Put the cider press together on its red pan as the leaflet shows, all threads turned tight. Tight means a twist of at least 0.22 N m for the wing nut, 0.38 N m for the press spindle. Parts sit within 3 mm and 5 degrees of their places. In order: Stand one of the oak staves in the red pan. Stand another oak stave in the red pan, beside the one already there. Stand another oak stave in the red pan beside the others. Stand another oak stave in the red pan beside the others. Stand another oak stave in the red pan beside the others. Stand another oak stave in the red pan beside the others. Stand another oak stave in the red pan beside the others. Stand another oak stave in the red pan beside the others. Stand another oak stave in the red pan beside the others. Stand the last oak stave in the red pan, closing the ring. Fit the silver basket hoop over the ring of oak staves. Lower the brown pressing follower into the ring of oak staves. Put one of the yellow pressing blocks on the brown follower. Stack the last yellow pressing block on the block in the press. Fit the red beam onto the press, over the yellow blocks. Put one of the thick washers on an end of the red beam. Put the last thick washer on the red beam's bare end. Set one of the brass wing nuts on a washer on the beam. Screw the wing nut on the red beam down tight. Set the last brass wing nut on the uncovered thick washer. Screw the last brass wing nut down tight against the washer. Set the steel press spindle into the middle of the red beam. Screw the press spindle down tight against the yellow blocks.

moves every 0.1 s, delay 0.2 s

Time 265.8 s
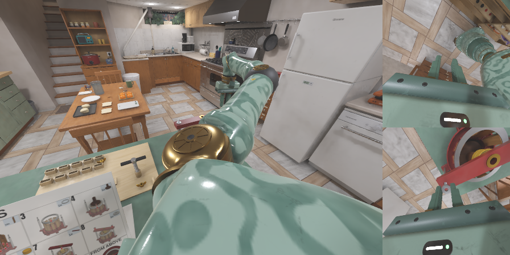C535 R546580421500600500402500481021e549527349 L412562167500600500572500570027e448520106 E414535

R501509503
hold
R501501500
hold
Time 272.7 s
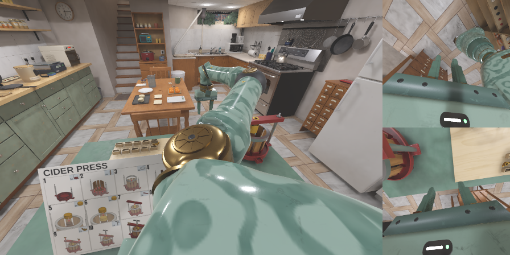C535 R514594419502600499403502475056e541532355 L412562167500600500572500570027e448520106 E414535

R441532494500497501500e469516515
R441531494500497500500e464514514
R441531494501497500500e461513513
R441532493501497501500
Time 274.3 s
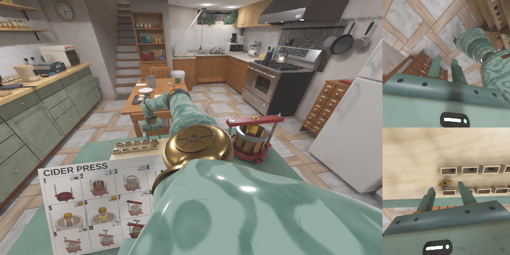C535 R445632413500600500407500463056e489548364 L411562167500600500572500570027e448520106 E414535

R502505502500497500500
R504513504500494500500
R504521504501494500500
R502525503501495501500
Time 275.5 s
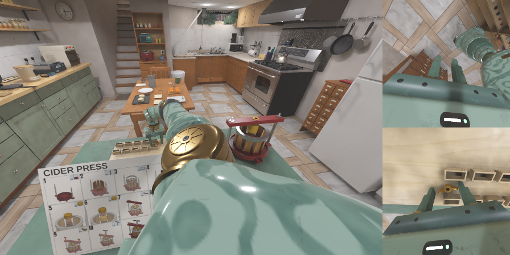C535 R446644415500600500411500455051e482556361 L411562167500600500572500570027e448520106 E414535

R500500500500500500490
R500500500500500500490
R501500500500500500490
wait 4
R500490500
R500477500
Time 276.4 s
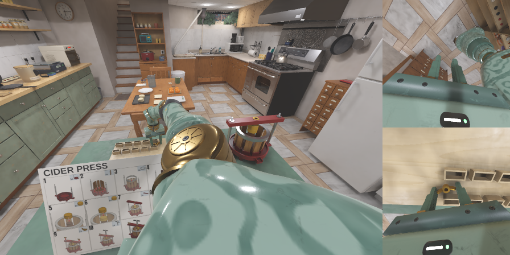C535 R446644415500600500411500455044e482556361 L411562167500600500572500570027e448520106 E414535

R500459499
R500445499
R501435499
R501431500
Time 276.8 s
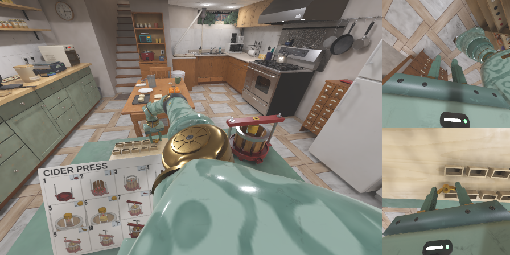C535 R446632415500600501411500455044e490547364 L412562167500600500572500570027e448520106 E414535

R501432500
R501439500
R500454499
R500470499
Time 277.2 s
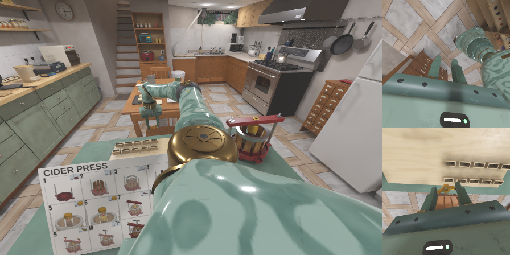C535 R446602415499600501410500456044e499541365 L411562167500600500572500570027e448520106 E414535

R499485499
R500495500
hold
R500500500500499500500
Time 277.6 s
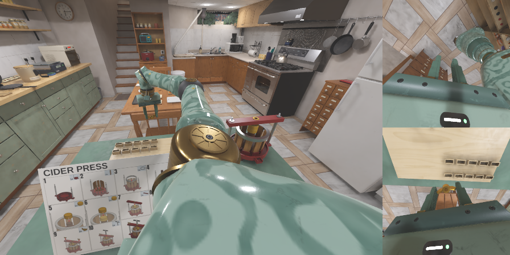C535 R446594414500600500410500456044e499540365 L411562167500600500572500570027e448520106 E414535

hold
hold
hold
hold
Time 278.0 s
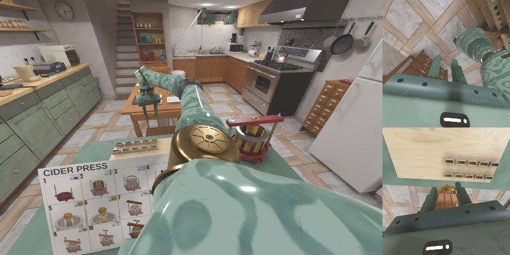C535 R446594415500600500411500455044e499540365 L411562167500600500572500570027e448520106 E414535

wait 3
B499499497
R500499500 B496498487
B492495473
B488492458
B484490445
B481489435
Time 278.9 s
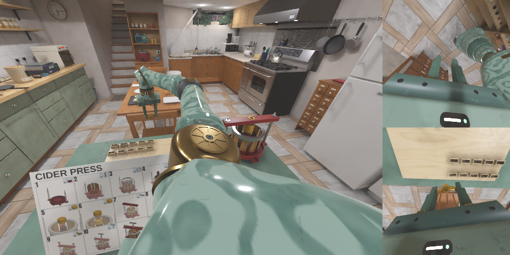C535 R446594415500600500411500455044e502540366 L412562167500600500572500570027e447520109 E414535

B479488429
B478487425
B478487424
B478487427
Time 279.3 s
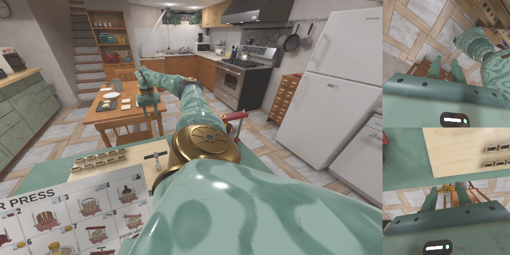C535 R446594415500600500411500455044e504540366 L412562167500600500572500570027e446520109 E414535

B480488433
B483489442
B487491453
B491494467
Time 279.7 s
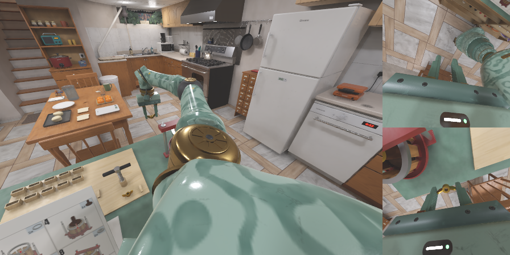C535 R446594415500600500411500455044e498540365 L411562167500600499572501570027e448520106 E414535

B495497483
hold
R499499498
hold
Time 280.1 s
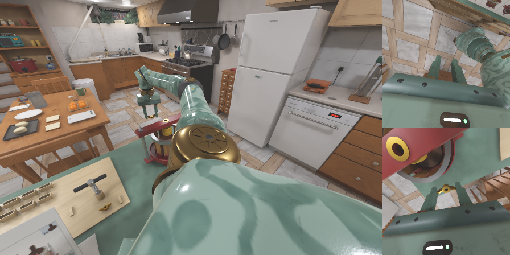C535 R446594414500600500411500455044e499540365 L411562167500600499572501570027e448520106 E414535

hold
hold
hold
hold
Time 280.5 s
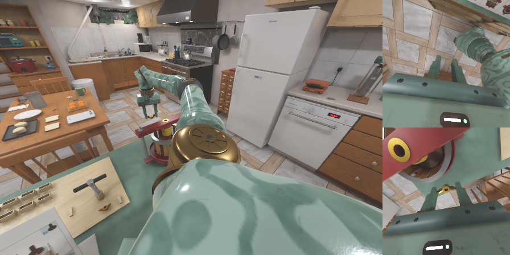C535 R446594414500600500411500455044e499540365 L411562167500600500572500570027e448520106 E414535

R500495492500494500500
R500490483500487500500
R501483469500478500500
R501477458500469500500
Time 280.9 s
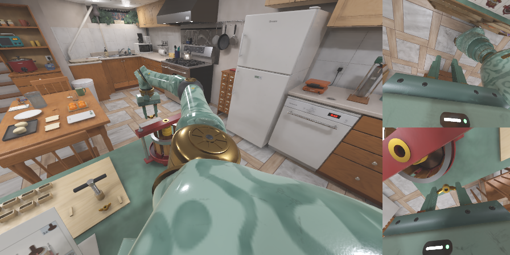C535 R446593412500600500413500450044e502540365 L412562167500600500572500570027e448520106 E414535

R500472449500463500500
R500471446499460499500
R500474448499461499500
R500479454499465499500
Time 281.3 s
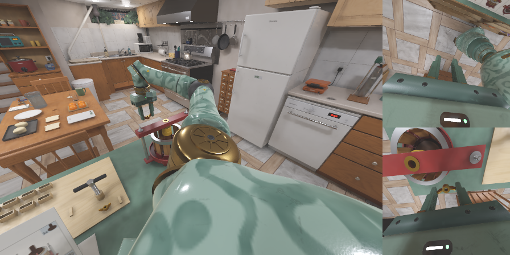C535 R445583395499600501444501417044e511541365 L411562167500600500572500570027e448520106 E414535

R500495469499477499500
R500510485499490500500
R500512496
hold
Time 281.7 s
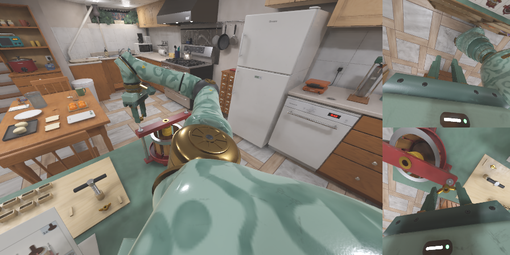C535 R445579379500600501482501402044e513541365 L411562167500600500572500570027e448520107 E414535

hold
hold
hold
hold
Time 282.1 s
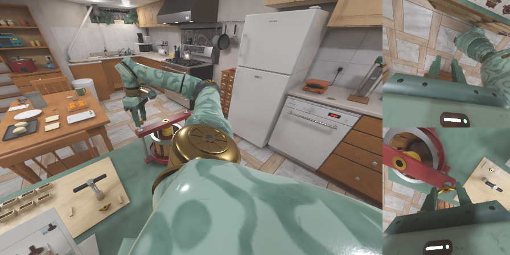C535 R445580379500600500482500402044e514541365 L411562167500600500572500570027e448520106 E414535

hold
R501499501
hold
hold
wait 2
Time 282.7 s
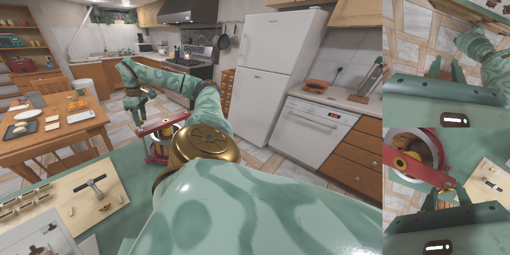C535 R445580379500600500482500402044e514541365 L411562167500600500572500570027e448520106 E414535

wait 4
R496502500
R491504500500499499500
R489506500
R492507500
R496505500
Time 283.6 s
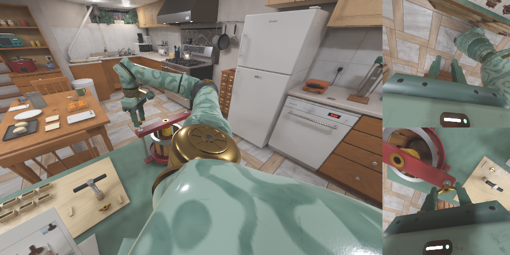C535 R442582379501600500483500401044e511541365 L412562167500600500572500570027e448520106 E414535

hold
hold
hold
hold
R500500500
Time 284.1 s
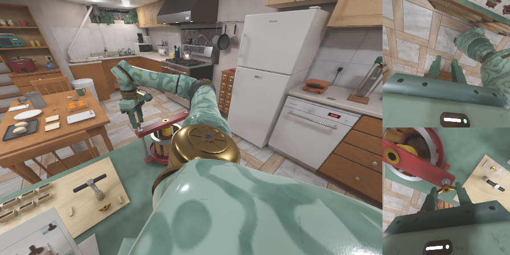C535 R441583379501600500483501401044e510540365 L412562167500600500572500570027e448520106 E414535

hold
R500502500
R500504500
R501505500
R501505500500501500500
R501504500
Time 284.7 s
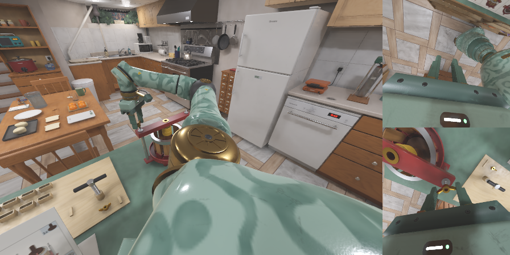C535 R440584379501600500483500401044e510541365 L412562167500600500572500570027e448520106 E414535

R500500500500500500500
R501500500
hold
hold
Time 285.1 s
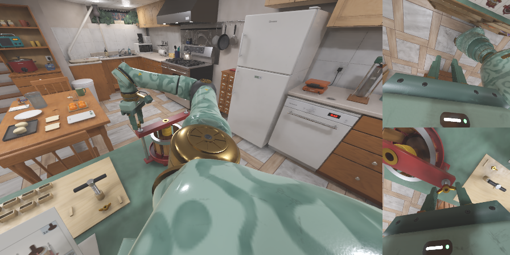C535 R440585379500600500483501401044e510541365 L411562167500600500572500570027e448520106 E414535

hold
hold
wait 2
R500501500
hold
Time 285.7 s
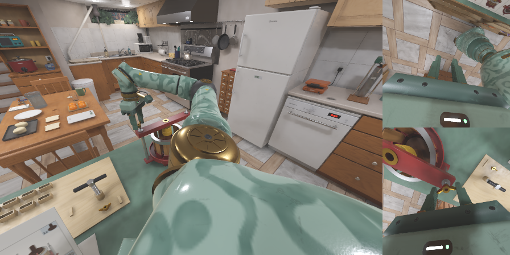C535 R441585379500600500483501401044e510541365 L411562167500600500572500570027e448520106 E414535

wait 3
R501502500
R500502499
R499501500
hold
R500501501
R501502502
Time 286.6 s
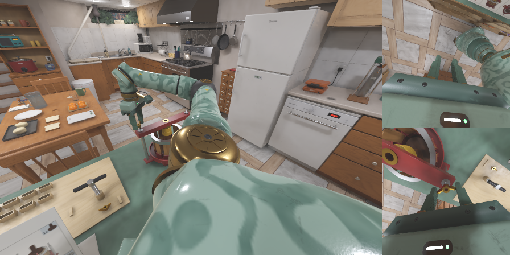C535 R440585379501600500483500401044e510541365 L411562167500600500572500570027e448520106 E414535

hold
R502501502
hold
R503502500
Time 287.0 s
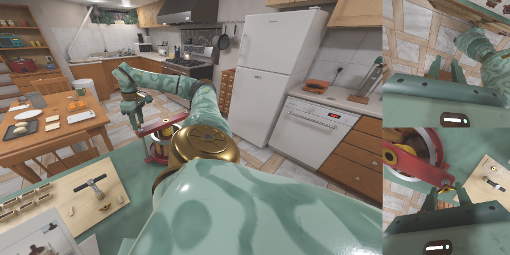C535 R441585380500600500483500401044e510541365 L411562167500600500572500570027e448520107 E414535

R502502499
R501501499
R500501498
R499502498
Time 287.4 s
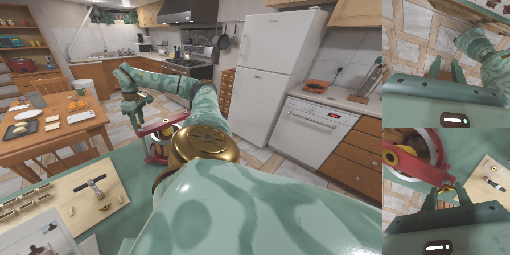C535 R441585379500600501483501401044e511541365 L411562167500600500572500570027e448520106 E414535

R498501498
R500500500
R500500500500500500500
R500501500
R500501500
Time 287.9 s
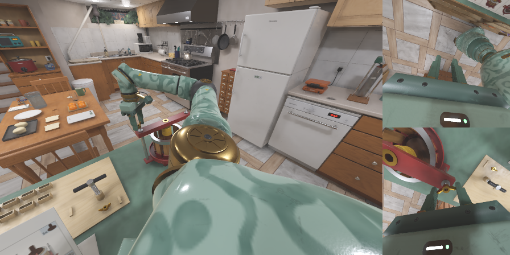C535 R441585379501600500483501401044e510541365 L411562167500600500572500570027e448520106 E414535

R500502500
hold
R500502500500500499500
hold
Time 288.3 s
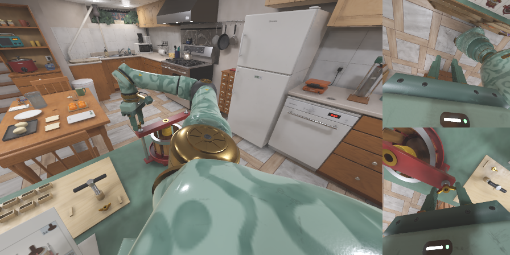C535 R441586379501600500483501401044e510541365 L411562167500600500572500570027e448520106 E414535

R501502500
hold
R501501500
R500501499
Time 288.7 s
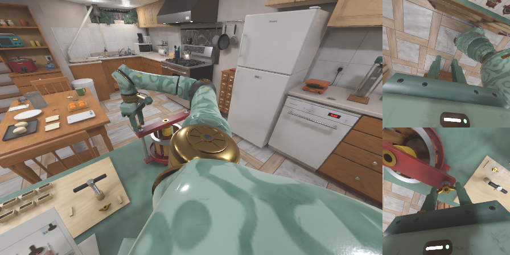C535 R441587379502600500483501401044e510541365 L411562167500600500572500570027e448520106 E414535

R500502499
R500502500
hold
R500501500
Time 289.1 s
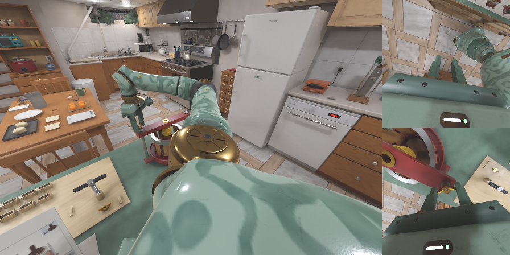C535 R441588379502600500483501401044e510541365 L411562167500600500572500570027e448520106 E414535

hold
R500502500500500499500
R500503500
hold
R501502500
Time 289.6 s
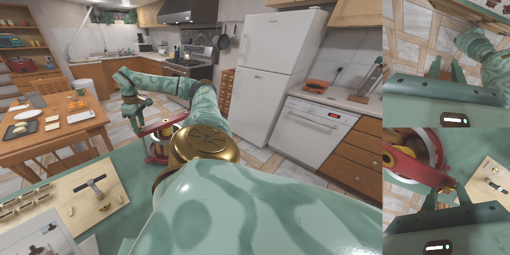C535 R441588379502600500483501401044e510541365 L411562167500600500572500570027e448520106 E414535

hold
hold
hold
R500500500
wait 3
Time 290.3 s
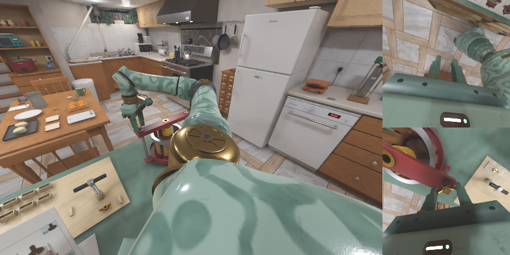C535 R441588379503600500483501401044e510541365 L411562167500600500572500570027e448520106 E414535

hold
R500500500500509500500
R500500500501527500500
R500501500501542500500
R501501500501547499500
R501501500501548499500
